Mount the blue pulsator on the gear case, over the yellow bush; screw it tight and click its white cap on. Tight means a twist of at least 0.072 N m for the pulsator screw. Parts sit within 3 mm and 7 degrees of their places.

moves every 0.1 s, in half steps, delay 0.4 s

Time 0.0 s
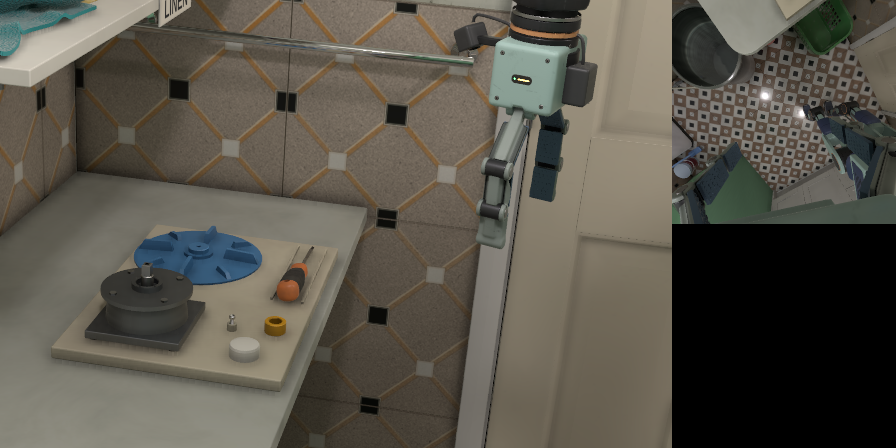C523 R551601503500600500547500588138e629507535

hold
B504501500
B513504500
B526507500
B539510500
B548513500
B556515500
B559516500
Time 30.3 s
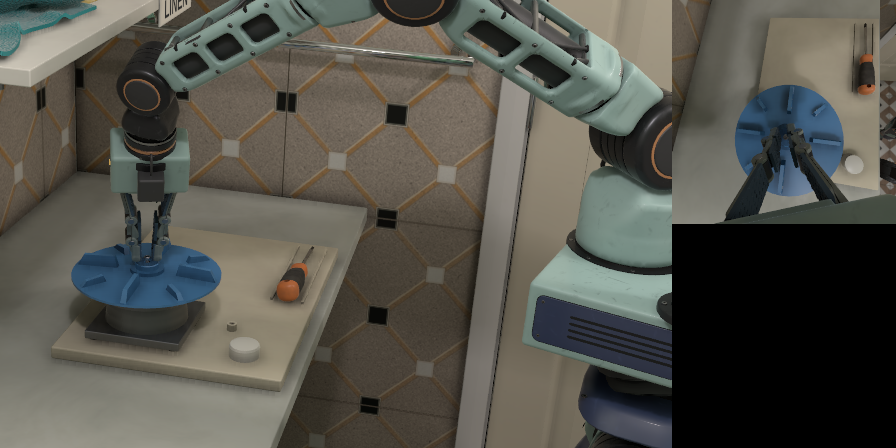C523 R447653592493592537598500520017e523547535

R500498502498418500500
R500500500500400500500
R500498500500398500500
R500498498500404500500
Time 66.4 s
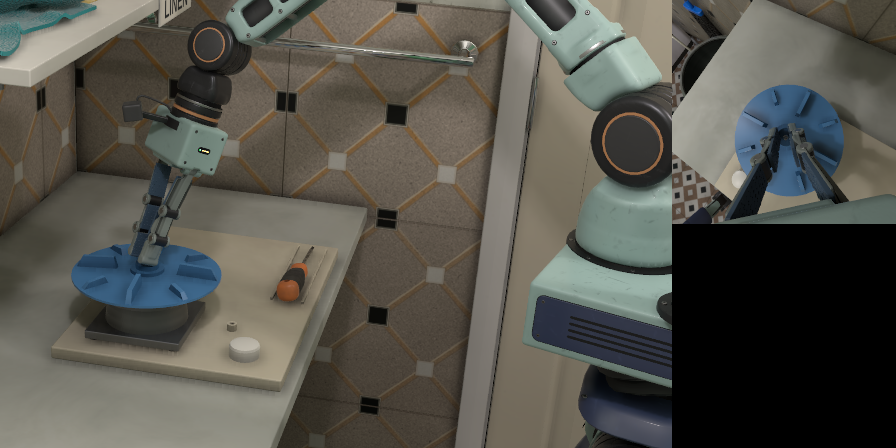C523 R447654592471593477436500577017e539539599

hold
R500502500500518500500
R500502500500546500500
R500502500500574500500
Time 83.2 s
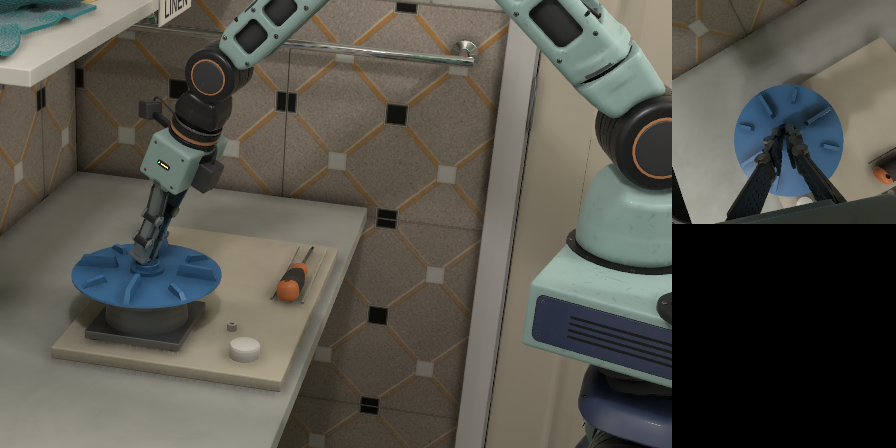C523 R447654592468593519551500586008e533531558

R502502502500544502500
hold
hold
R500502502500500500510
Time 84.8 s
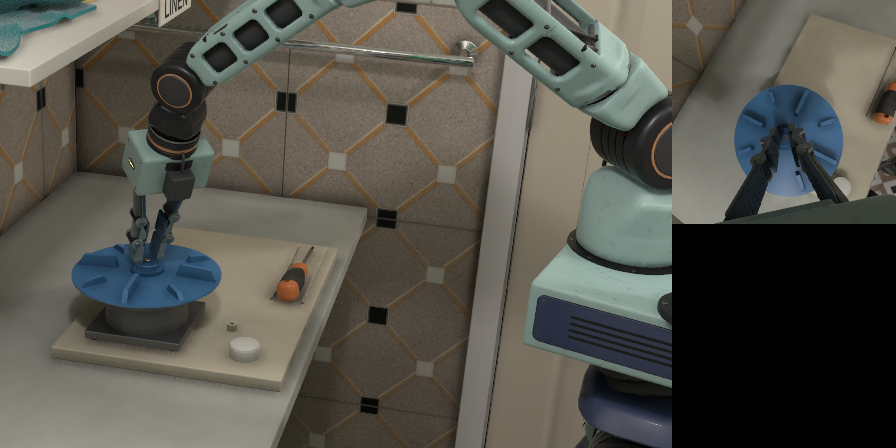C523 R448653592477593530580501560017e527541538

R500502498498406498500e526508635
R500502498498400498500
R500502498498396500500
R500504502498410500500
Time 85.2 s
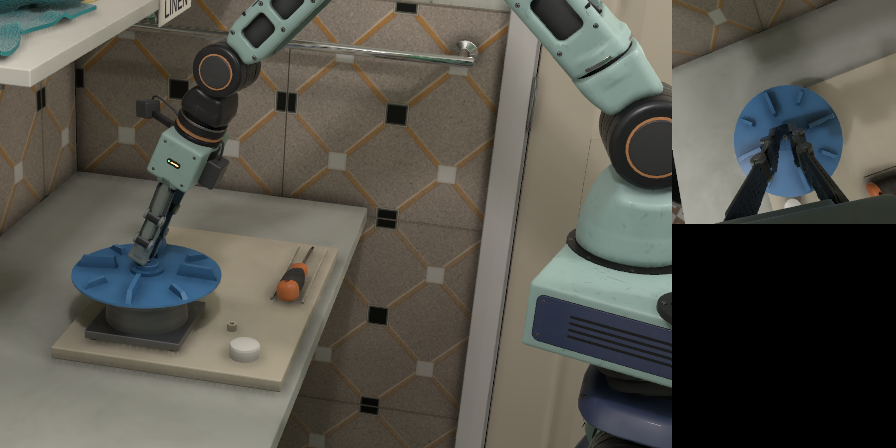C523 R447653592463593508519499598017e534530565

R500504504498434500483
R500504500500464500500
R500504500500488500500
R500502500500498500500
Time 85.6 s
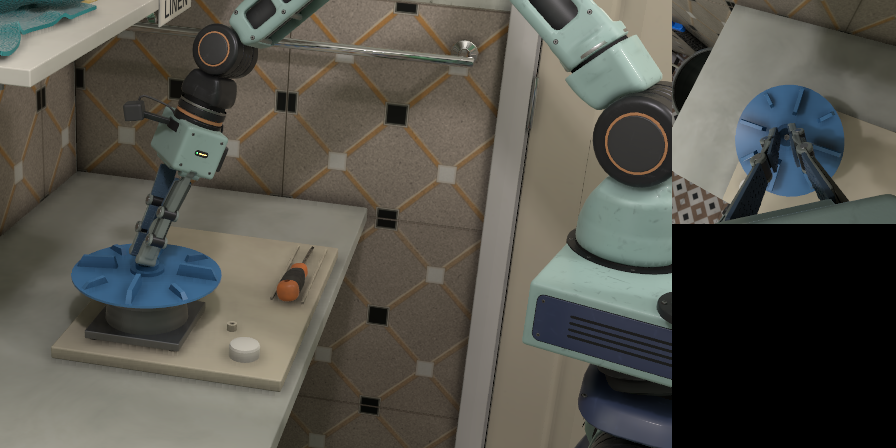C523 R447654592468593481448500585017e539534592

R500502500500504500500
R500502500500528500500
R500502500500558500500
R500502500500584500500
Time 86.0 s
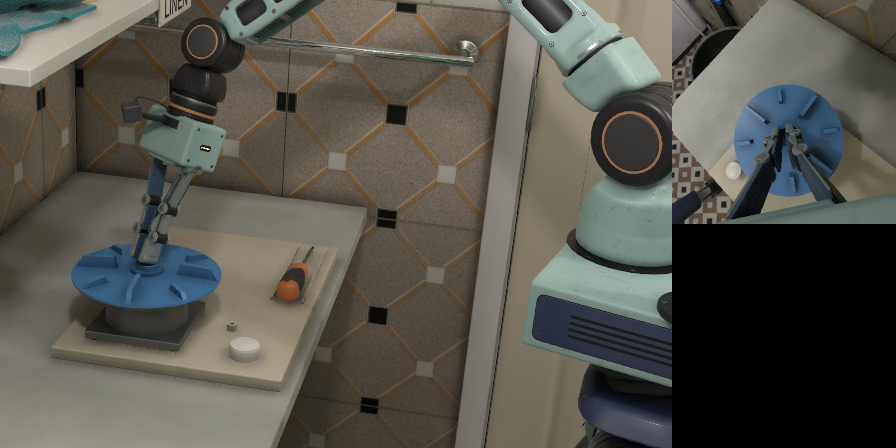C523 R447654592473593474429500571008e538540600

R500502502498600498500
R500504502498600498500
R500504502498596498500
R500504502498594498500
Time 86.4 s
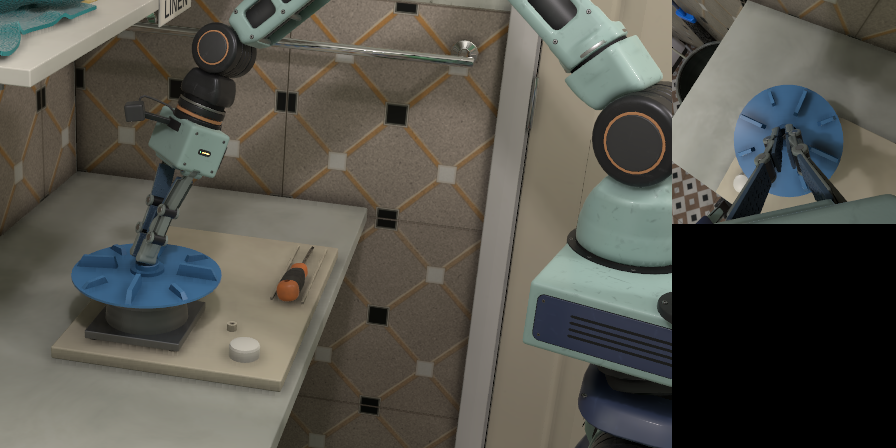C523 R447654592466593483453499589007e539536596

R500504504498592498500
R500506504498594500500
R500504504500602502500
R496508504500602502500
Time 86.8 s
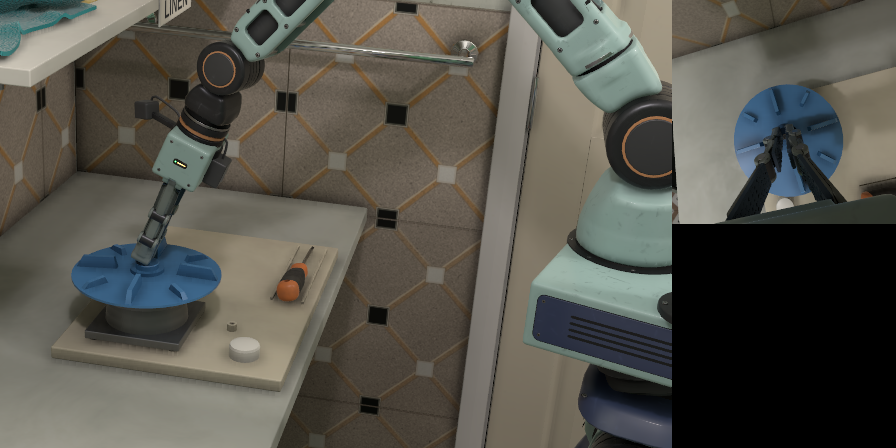C523 R447654592463593510526500597007e535530570

R494506502502584502500
R496506500502562502520
R500506500502532502500
R500506500
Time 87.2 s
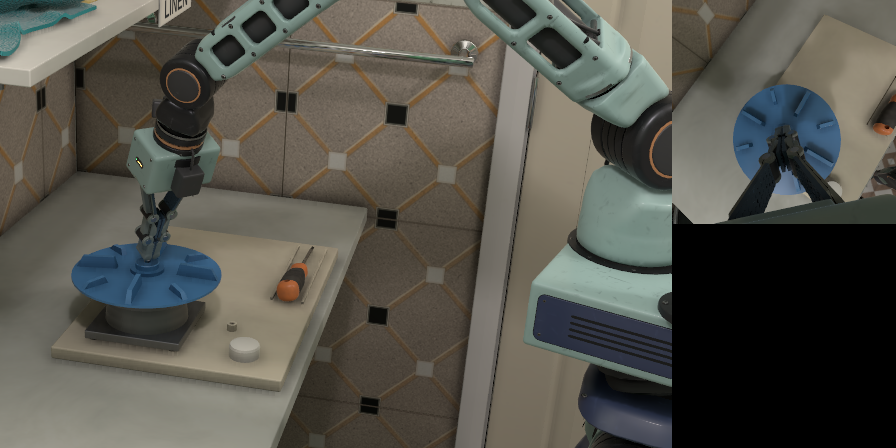C523 R448653592480593531584500554000e528538541

hold
hold
hold
hold
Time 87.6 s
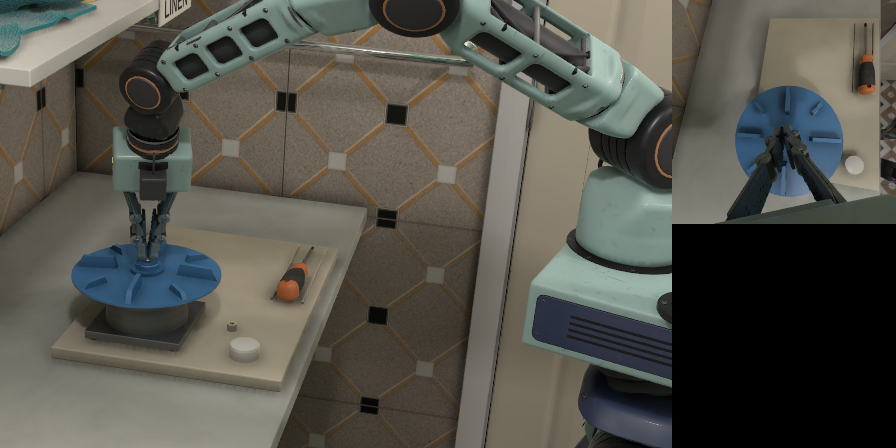C523 R447653592492592537598501519011e523549531

hold
R502490498500500498500
R506474500498500498531
R525472511494504498500
R550484527492510498500
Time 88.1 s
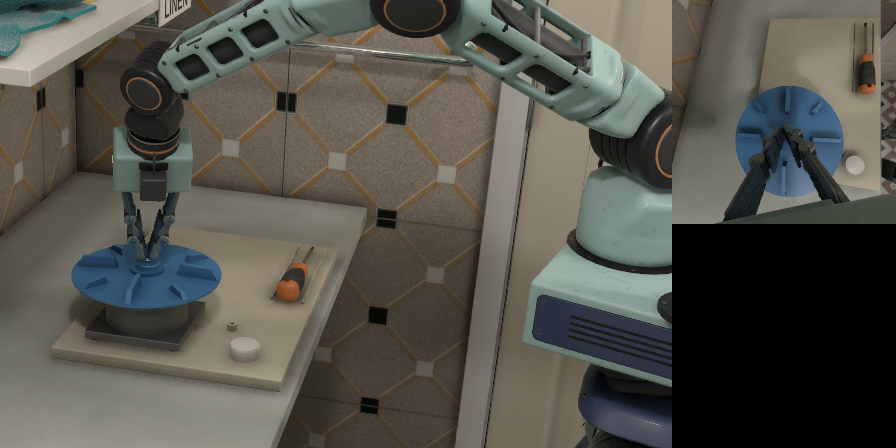C523 R447653592491592537598501519017e524549531

R569496544488514497500
R581502555484516497500
R586506559484518499500
R588506561484520499500e515468549
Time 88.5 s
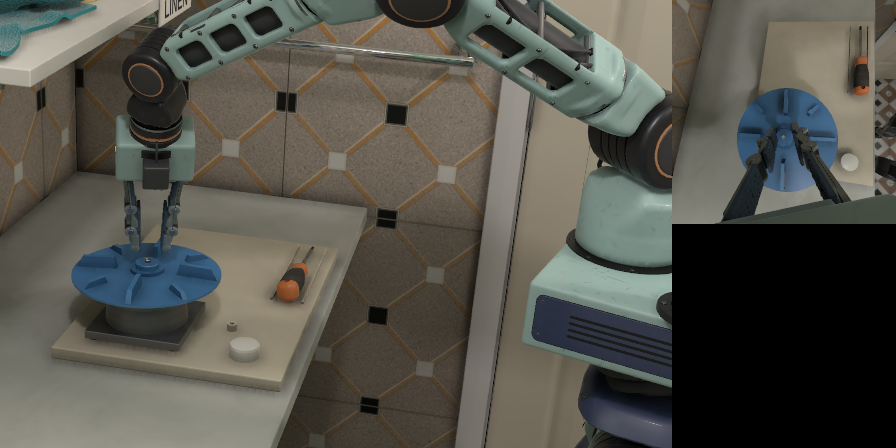C523 R448650592492593537598501519026e525546532

R588506559484520499500
R586506559484518499500
R586512559484518499500
R581520557484518499500
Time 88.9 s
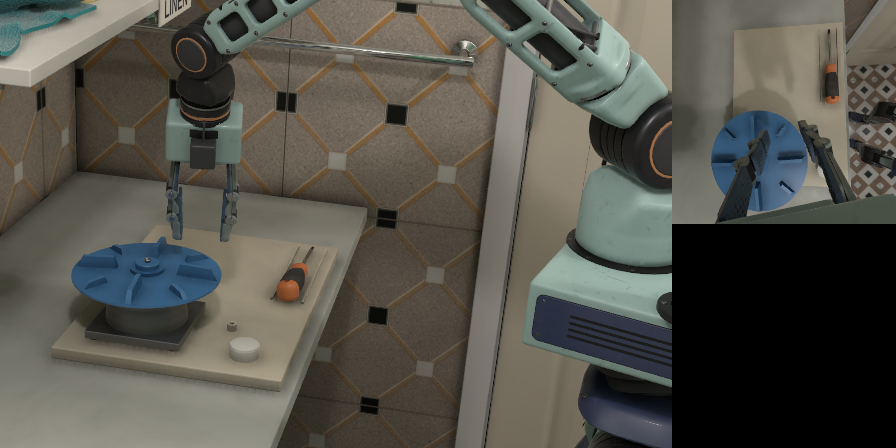C523 R467649604497596526600501506051e529537542

R567542548488514501500
R548560537492510500500
R527556520496506500500
R511538509
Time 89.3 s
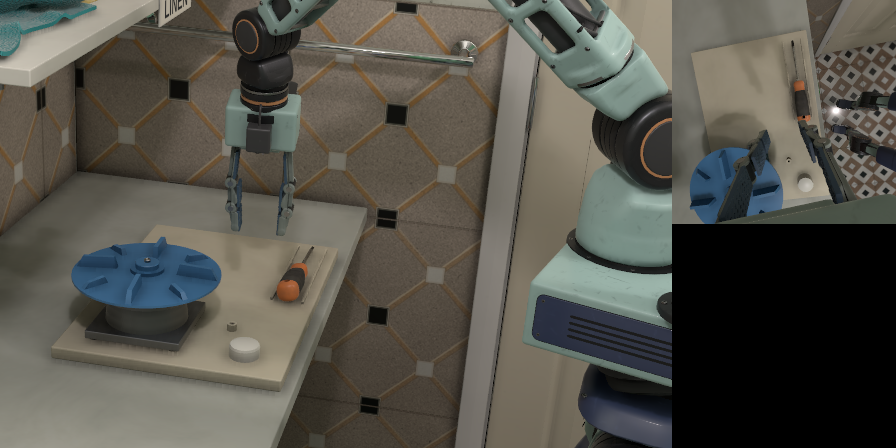C523 R485651617500599514600501491051e533531554

R502518502
hold
hold
hold
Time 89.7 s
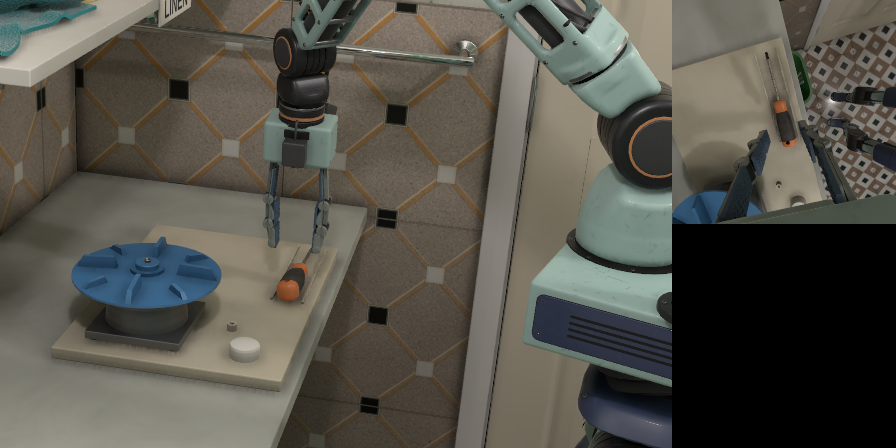C523 R496662626501600507599501483051e531533566

hold
R498516502
R498530502498500498500
R500540502
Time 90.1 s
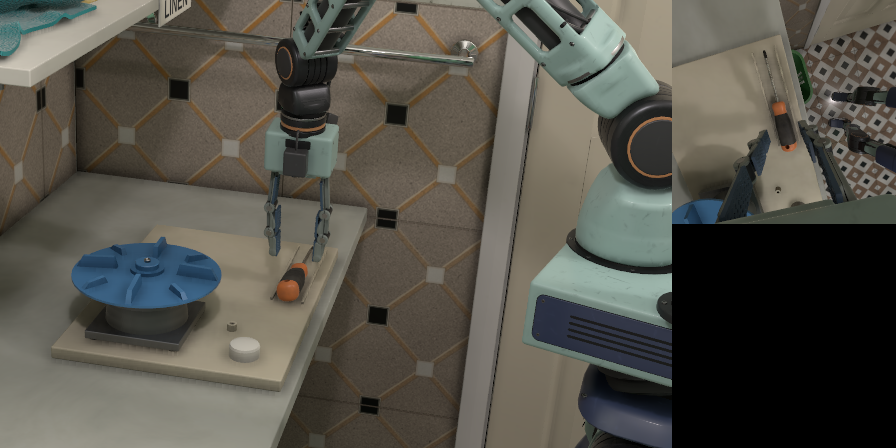C523 R497664626500600507599501483051e530534567

R500540502
R500534502
R500526504
R500516502
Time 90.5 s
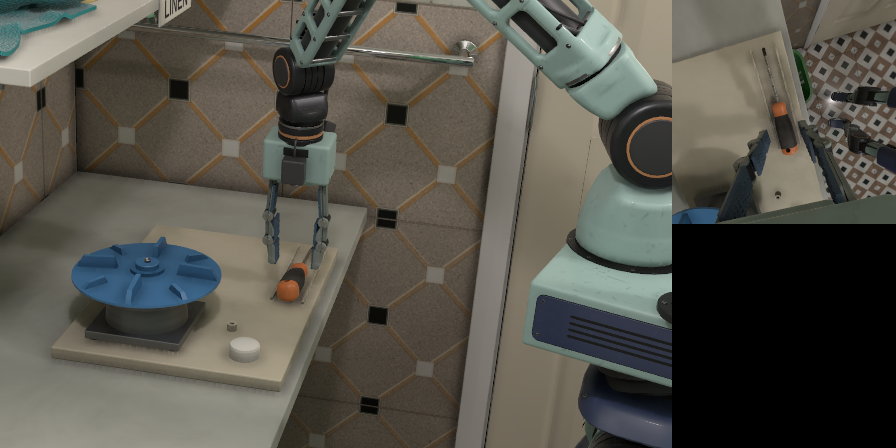C523 R496668626501600507599500483051e529536568

R500510500
hold
R500502500
R500500500500500500460
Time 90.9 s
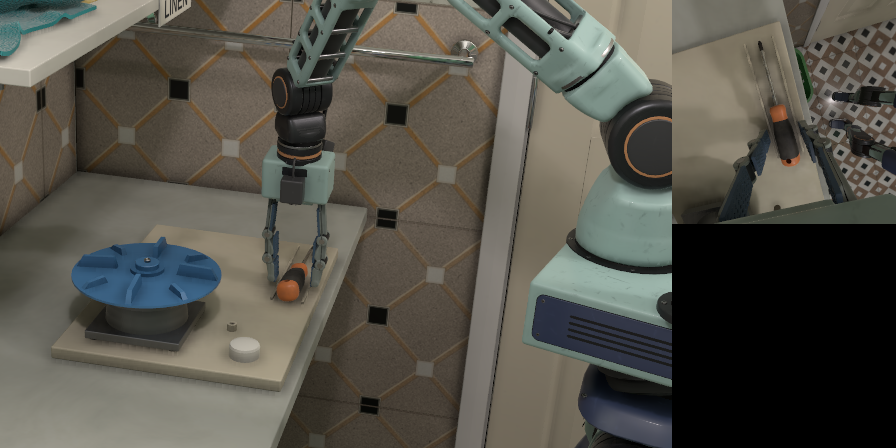C523 R496675627501600506599500483051e526541571

R500500500500500500460
R500500500500500500460
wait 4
R500500500500500500460
R500500500500500500467
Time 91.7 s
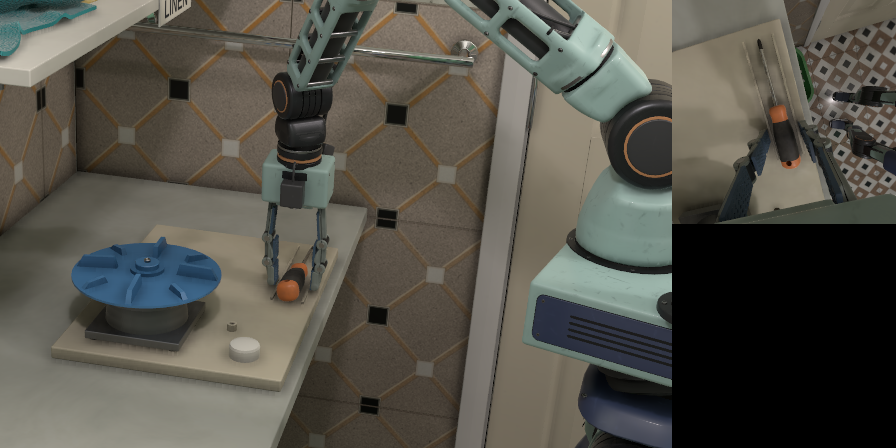C523 R496676627501600506599500483051e525541572

hold
hold
hold
R500480500
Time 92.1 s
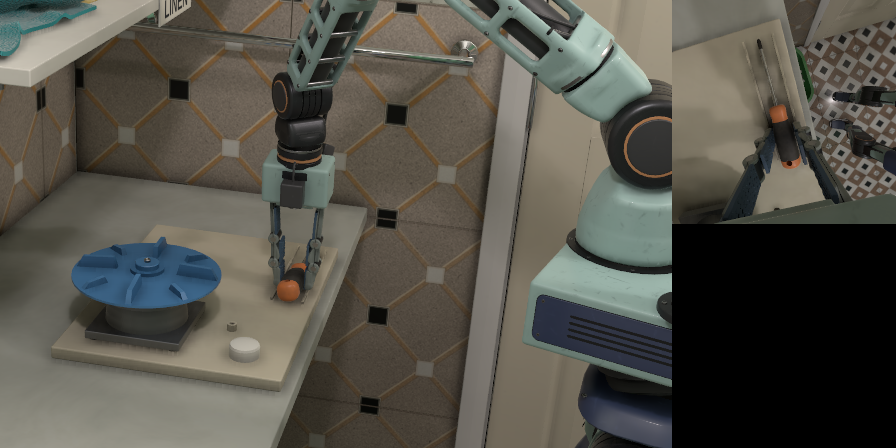C523 R496676627501600506599500483032e525541572

R498458498498500502500
R491442484482502505500e524470507
R482432469464502506500e530474530
R473424455448504509500
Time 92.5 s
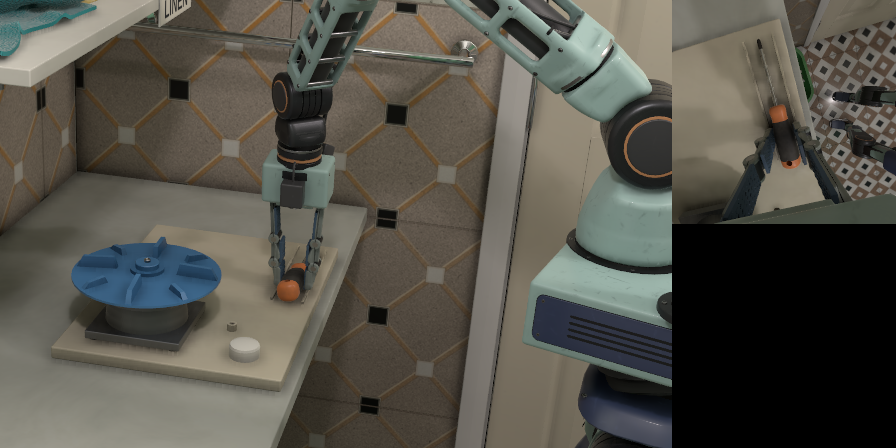C523 R496676627501600506599500483032e525541572

R469418446439504512500
R465412442433504514500
R462412440431504514500
R462412440431504516500
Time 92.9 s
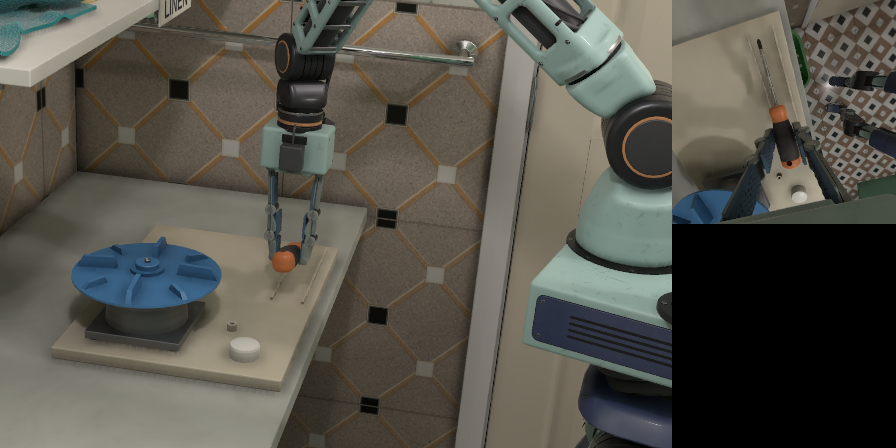C523 R494665623498600493598501482032e530536574

R462412440431504516500
R465410442431504516500
R463410442431504516500
R457418450437504516500
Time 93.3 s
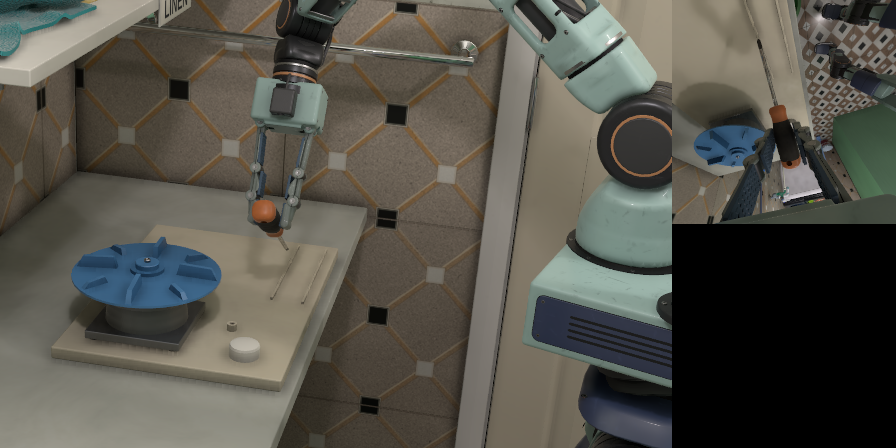C523 R486644609488582444598500479032e536535588

R447430457443504515500
R424456474455504513500e489564549
R405482493468502508500e487584553
R400502510482502505500e478594539
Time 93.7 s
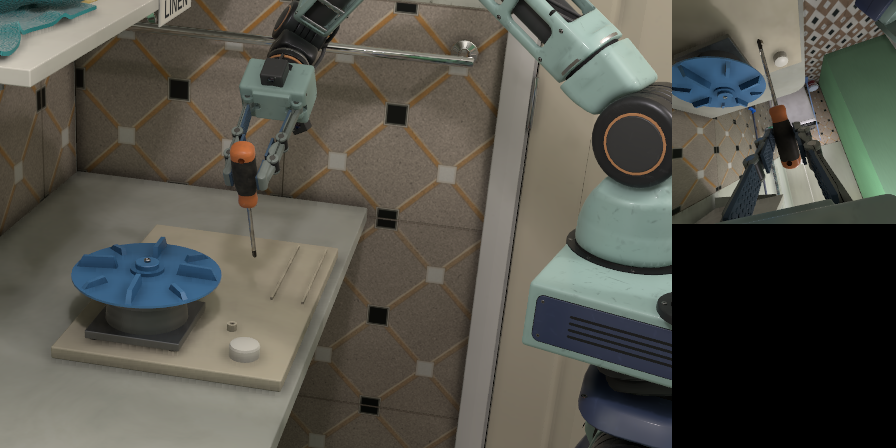C523 R479624597479544412597500477032e538542601

R409512515490504503500e471594520
R431512512
R456510509
R478506505
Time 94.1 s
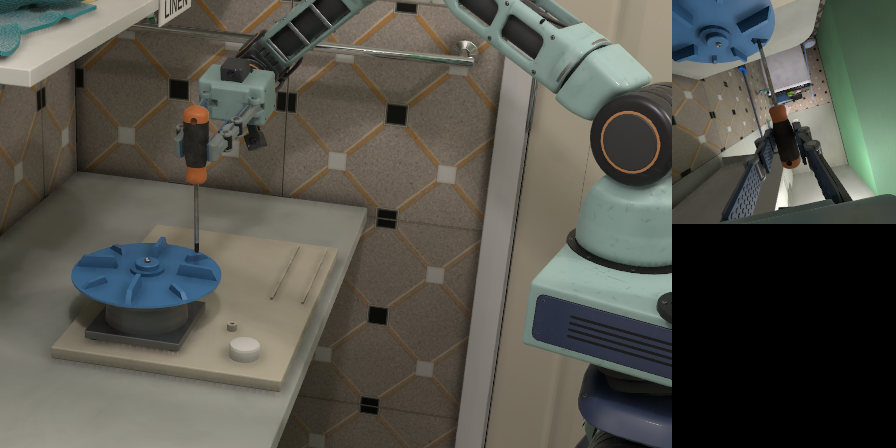C523 R462617593477516404597500477032e535556611

hold
hold
hold
hold
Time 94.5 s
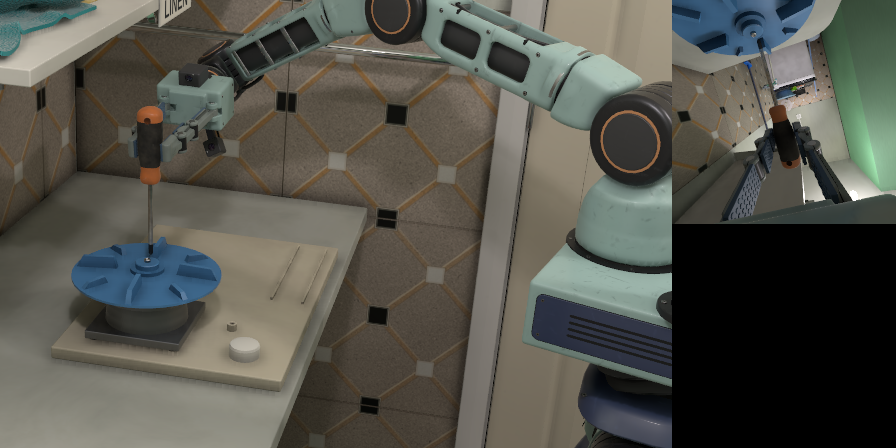C523 R449619595476513404597500476032e530573614

R500506500500500502500
R500512500
R500514500
R500512500
hold
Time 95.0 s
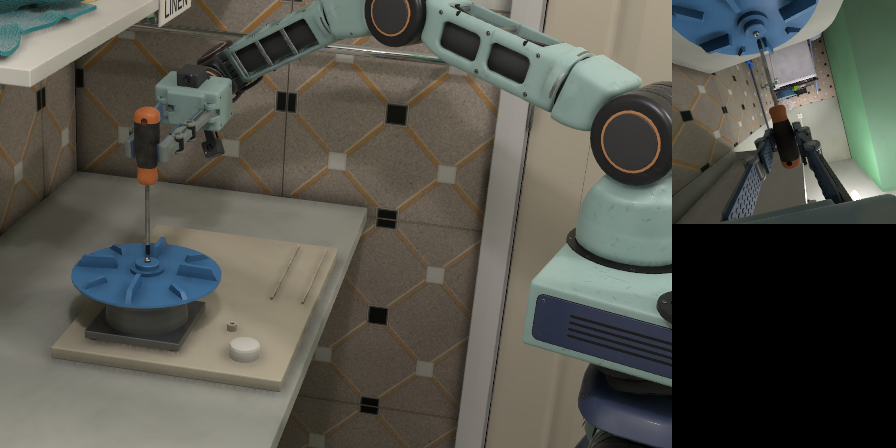C523 R449619595475513404597500475032e530574614

hold
R500508502500514500500
R502508498502530500500
R506508500502540500500
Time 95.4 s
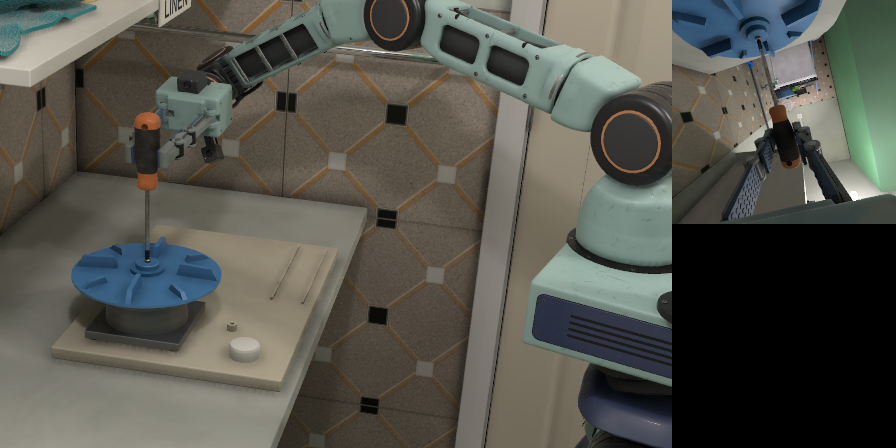C523 R449621595475512404597501475032e529576614

R506508500502544498500
R506506500502546496500
R506506496504546496500
R508506496502546496500e532430472
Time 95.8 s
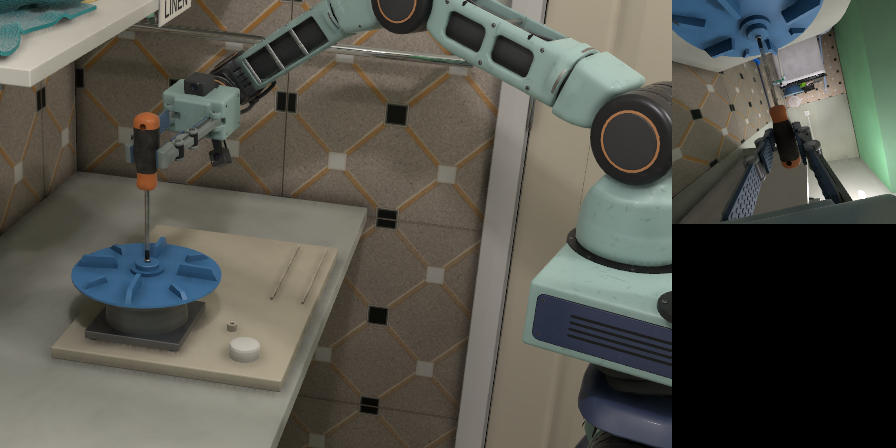C523 R449621595464511407593501464032e532567614

R508506498500548496500
R504506496500546494500
R504506496498546494500
R506508494498548496500
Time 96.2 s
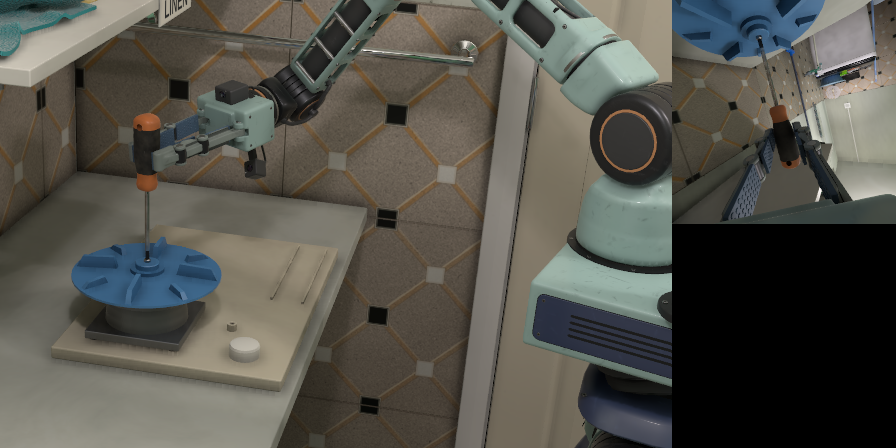C523 R450621594434511426575502434032e542548612

R506508494498546496500
R504508494498536494500
R502508498496524494500
R502508498496514496500
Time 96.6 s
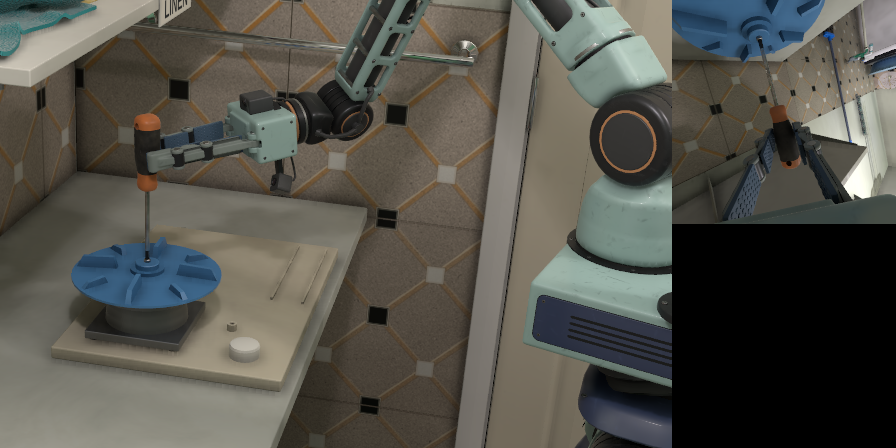C523 R450621594412511454546502411032e548536606

hold
hold
R500508496498516498500
R500506494500528498500
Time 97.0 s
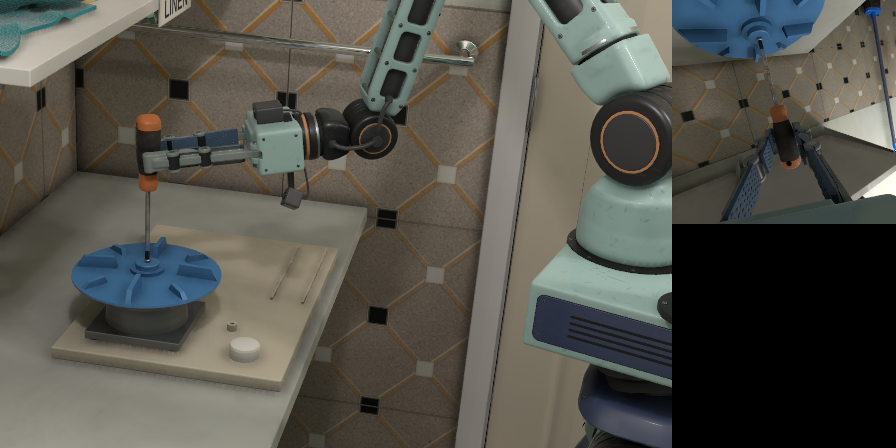C523 R451621593403511480520502402032e548531600

R500506494500530498500
R500506496498524498500
R500506500496514498500
R500506502
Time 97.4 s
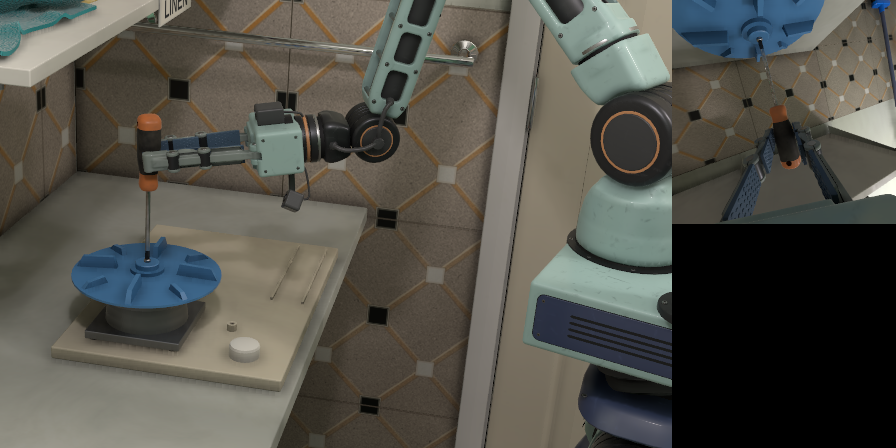C523 R451621593402511486514502401032e548530598

hold
R500506500498504498500
hold
hold
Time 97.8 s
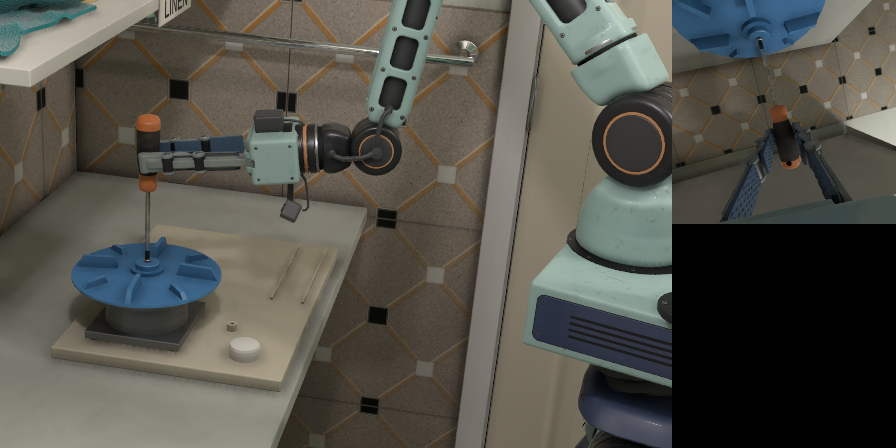C523 R451621592401511502498503400032e545529593

R500492500
R504480500
R520472495
R541468490500502504500
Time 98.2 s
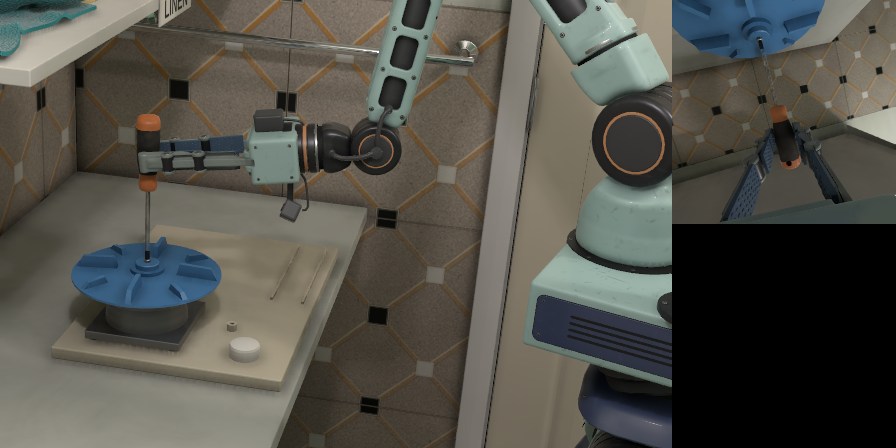C523 R451621592401511502498502400032e545529593

R567462488500498504500
R588494489499490490500
R578516503501476476500
R565536520502464462500
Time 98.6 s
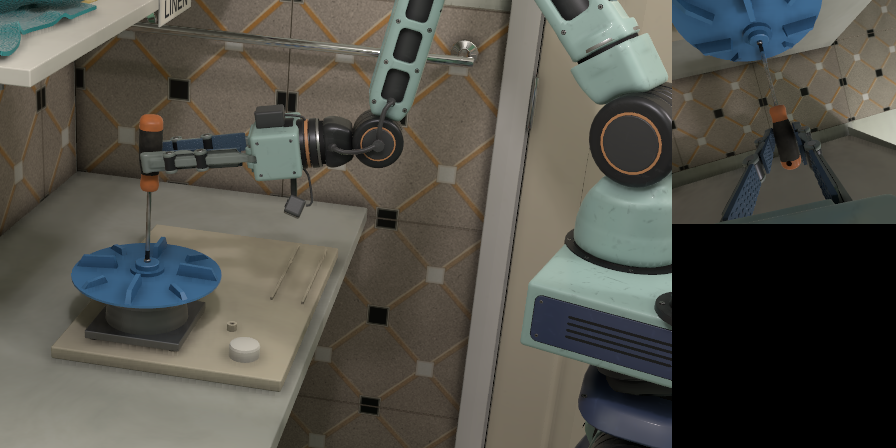C523 R452620592401515503498501400032e548526591

R552550535505458454500
R540554542509456453500
R533558546515456453500e498504508
R533560548521454453500e474512505
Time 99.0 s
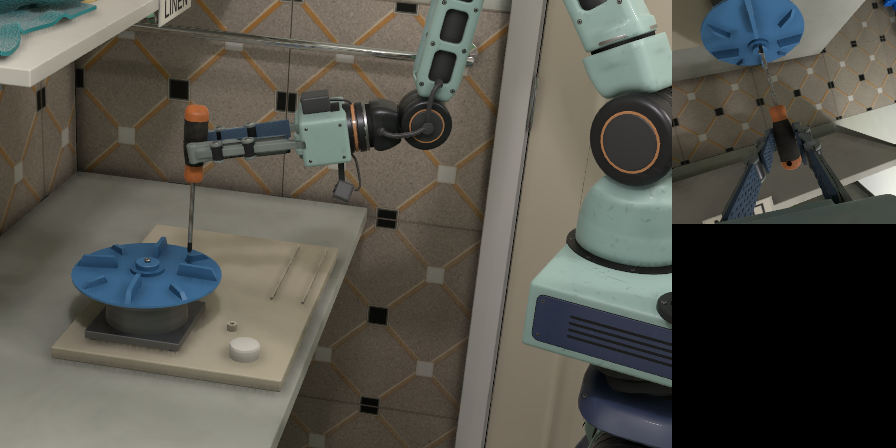C523 R468616590402520495506502400032e560518589

R535562546527452452500
R535562550531452454500
R537560552536450458500
R535562550540448460500
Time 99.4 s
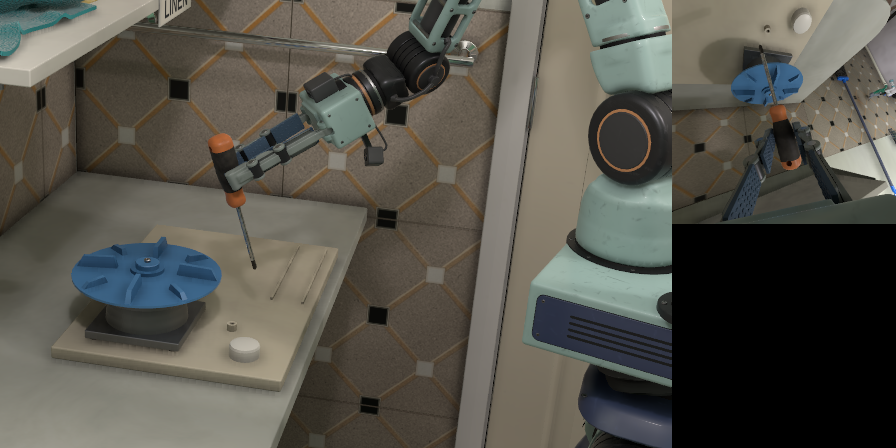C523 R477627598421552467539501408032e567516591

R533560550542450464500
R533558550546450469500
R537562548549448475500
R537566546549448479500
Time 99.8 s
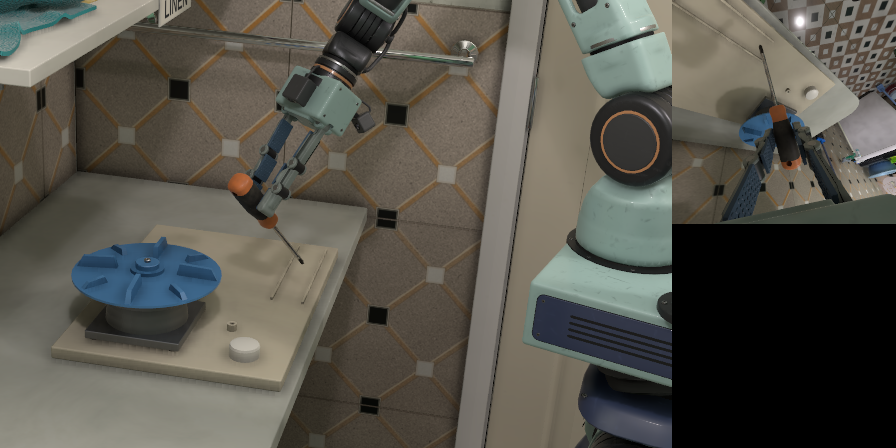C523 R485640609459582460570501429032e557521592

R528576540543456483500
R518584527531470490500
R511580515520482495500
R506558504508492498500
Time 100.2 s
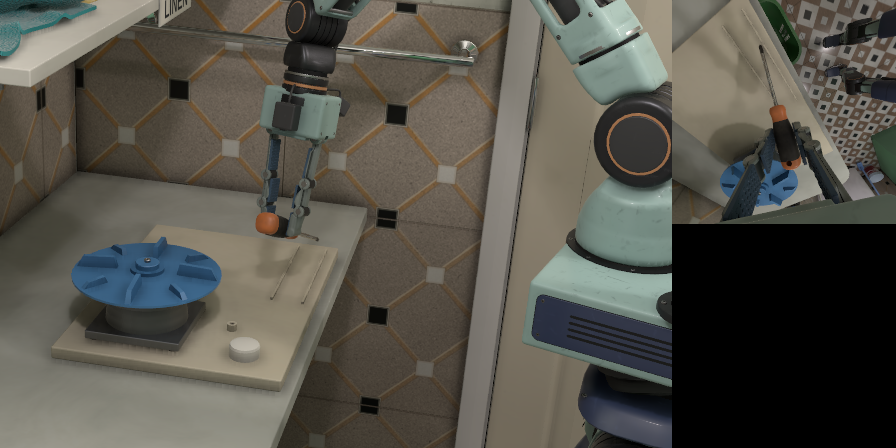C523 R492653620492598482592501460032e545526587

R504536500
R500522500
R502514498
hold
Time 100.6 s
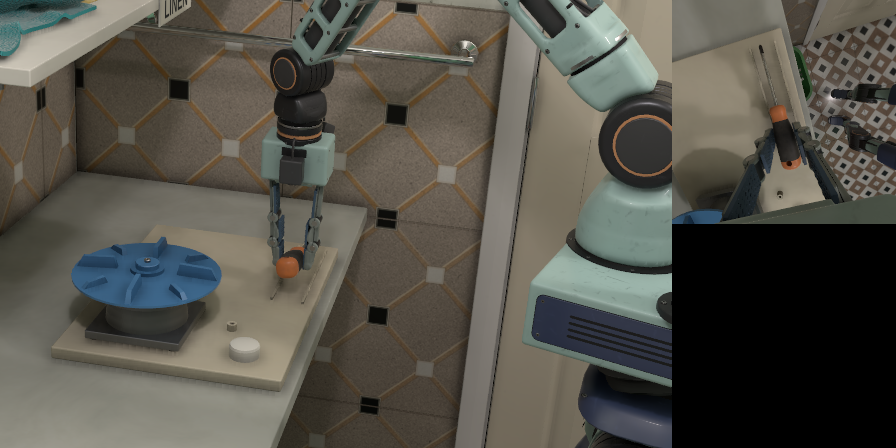C523 R496670627501600506599500483032e535533583

hold
hold
hold
R500502500500500500514
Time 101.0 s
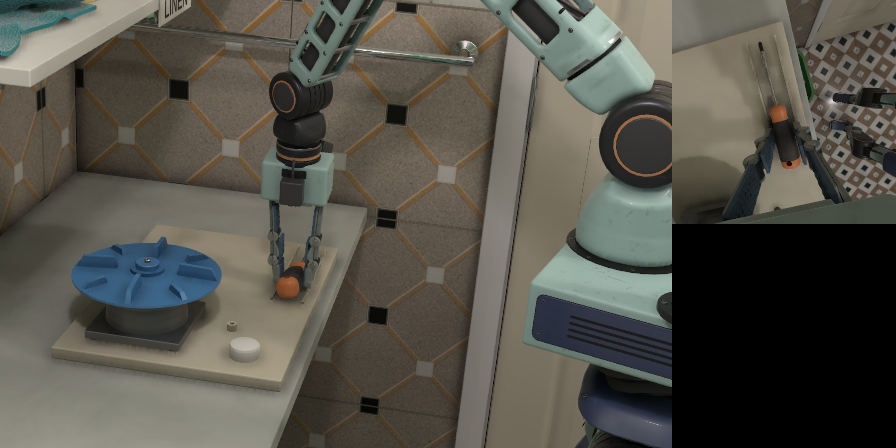C523 R496676627502600507599500484032e533537584

hold
hold
hold
hold
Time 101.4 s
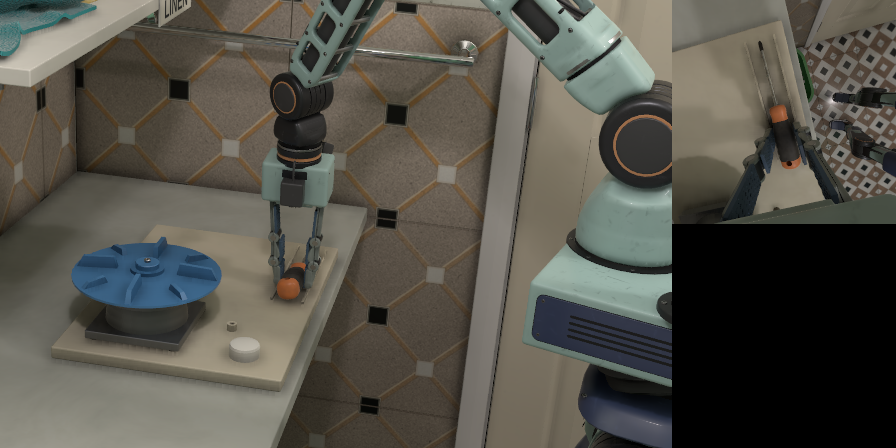C523 R496676627502600507599500484032e533537584

hold
R500480500
R500460498500498500516
R500452492502494500500
R497458482502486500500
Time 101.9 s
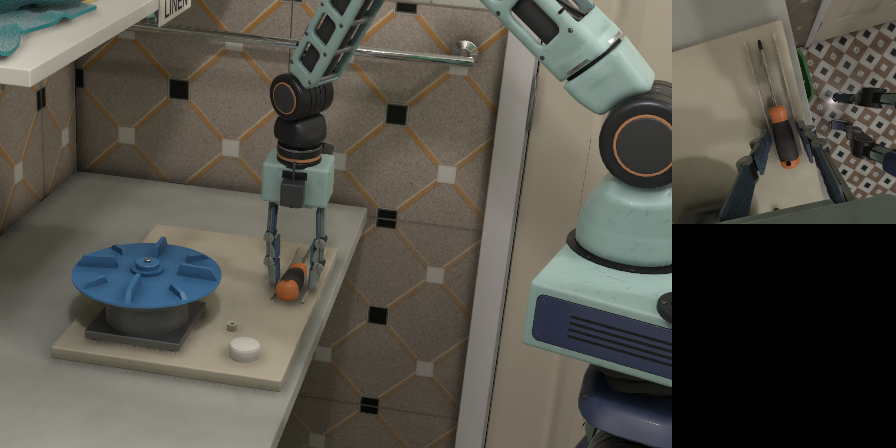C523 R496676627502600507599500484046e533537584

R494472460504468500500
R490484438506450500500
R486490425508438502500
R483492417508430502500
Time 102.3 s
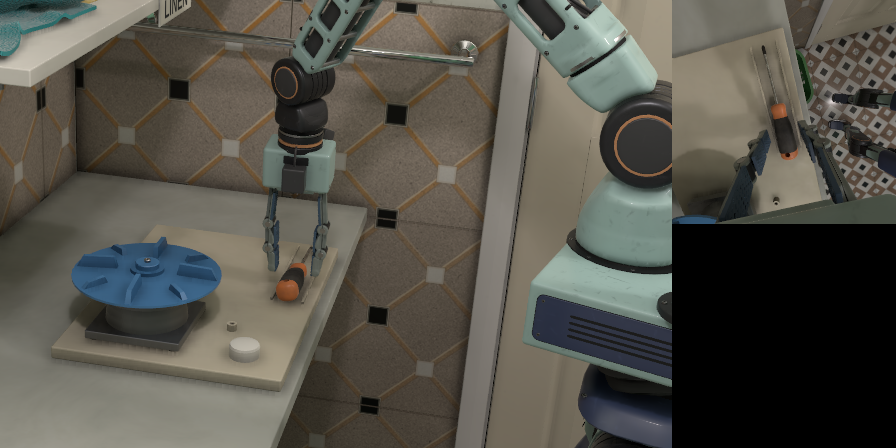C523 R496669626501600508599500486056e536532582

R485492415508428504500
R485492415506428504500
R483492413506428506500
R483492415506428506500
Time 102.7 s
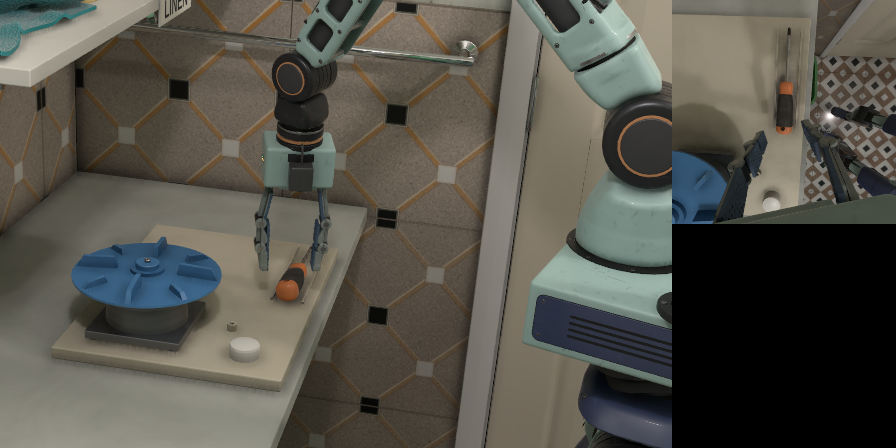C523 R494665614497599512598501520062e540526574

R485492417504428506500
R485494419502432508500
R486502433502444506500
R485510447500456504500
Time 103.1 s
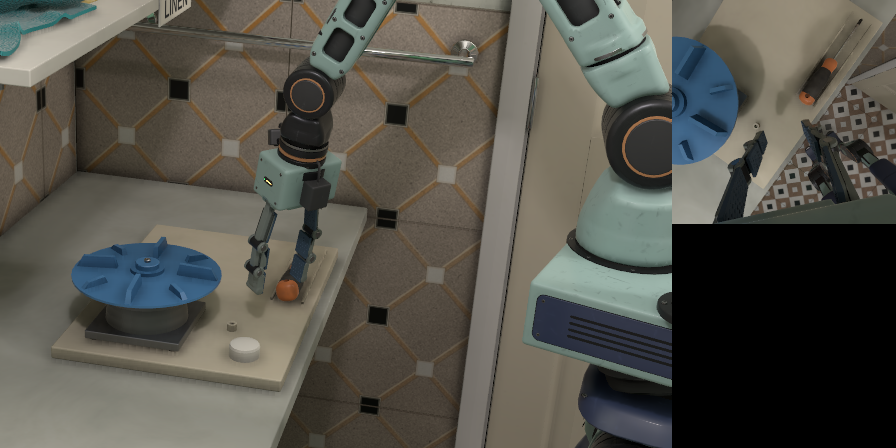C523 R491663596486598514572500569062e545521567

R486522467498472502500
R491526488498488502500
R496516496
R498504500
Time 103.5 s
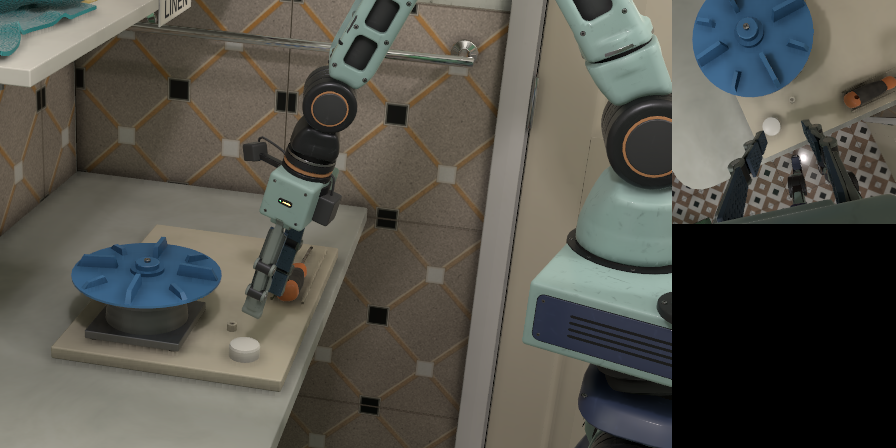C523 R488662580477597509535500594062e548519566

hold
hold
hold
R496520502
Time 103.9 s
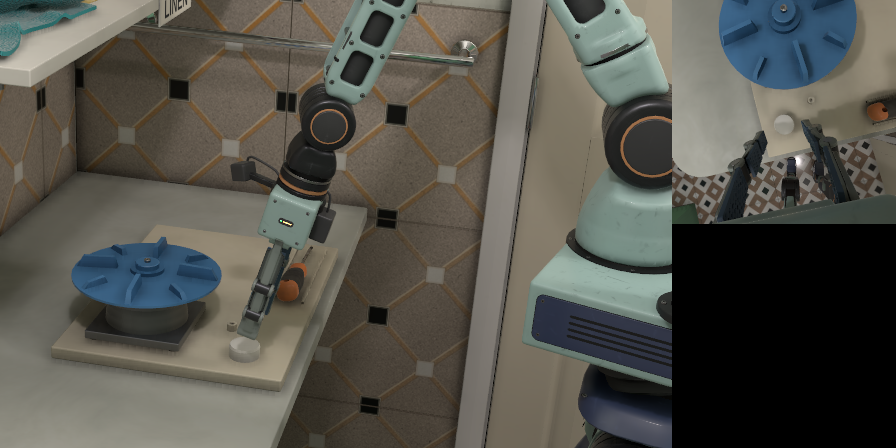C523 R486666574474596504517500599062e545521567

R490538505
R488544503
R490538501
R492526500
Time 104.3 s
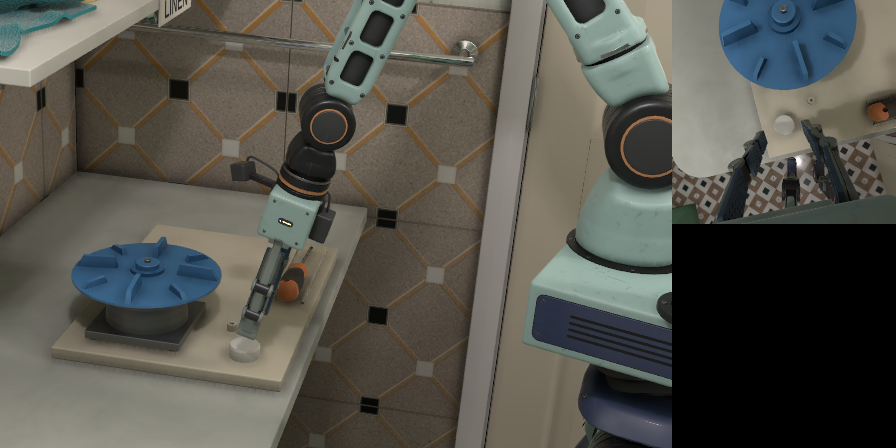C523 R485666574474596504517500598062e545521568

R496516502
hold
hold
R500500500502500500460
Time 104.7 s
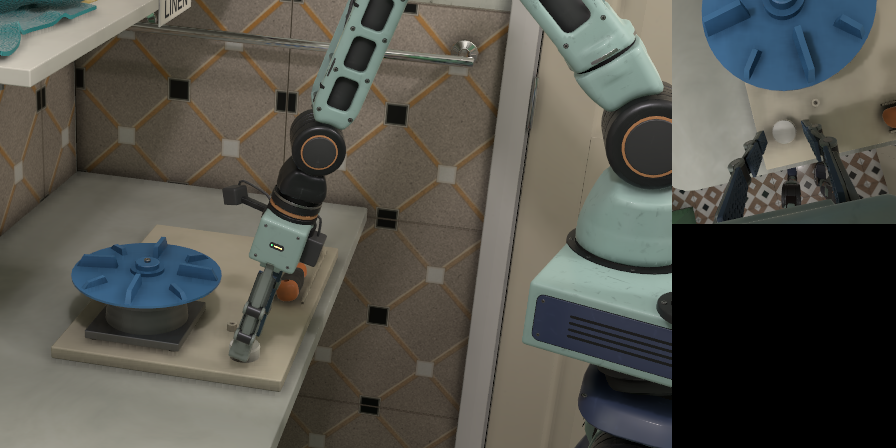C523 R483675575474597504517500598062e537527568

R500500500502500500460
R500500498500500500460
R500500500500500500460
R500500500500500500490
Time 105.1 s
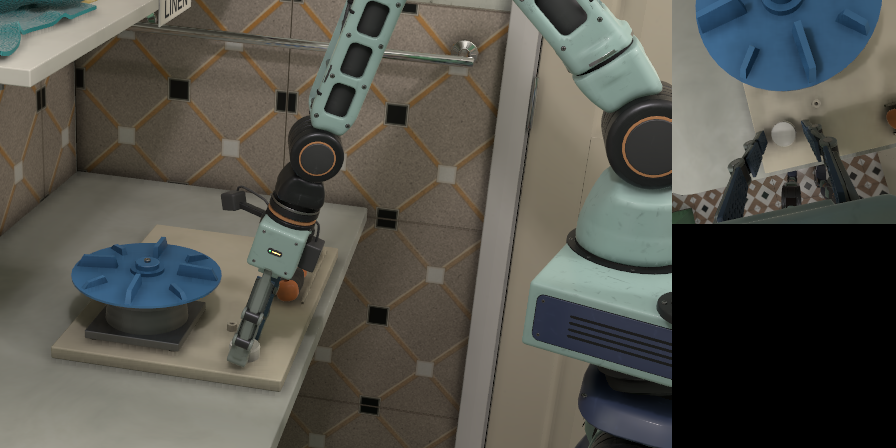C523 R483677575474596504517500598062e536529568

R500500500500500500490
R500500500500500500490
hold
hold
